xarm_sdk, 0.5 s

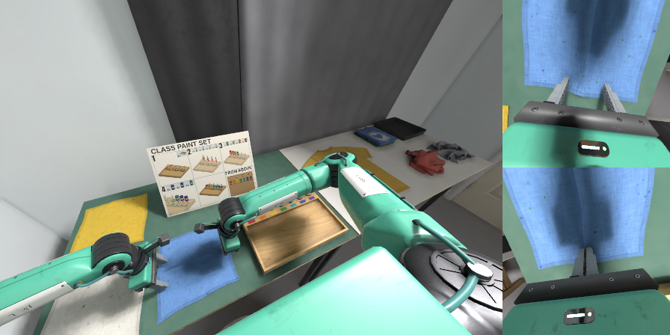R 410 -44 15, 0 22 -98, 100 -1 0, 2. L 411 161 23, 0 -22 -98, -100 1 0, 66. Base. Camera 132 -32 643, 69 -29 -66, -39 -92 0
right.set_servo_cartesian([410.3, -44.4, 15.4, -179.8, -12.6, 89.4])
right.set_gripper_position(19)
left.set_servo_cartesian([410.9, 160.7, 23.4, -179.7, -12.8, -90.6])
left.set_gripper_position(510)
base.move(0.0, 0.0, 0.0)

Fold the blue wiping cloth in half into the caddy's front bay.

right.set_servo_cartesian([410.7, -44.9, 26.5, -179.9, -12.6, 89.5])
right.set_gripper_position(23)
left.set_servo_cartesian([411.2, 160.8, 23.1, -179.8, -12.9, -90.6])
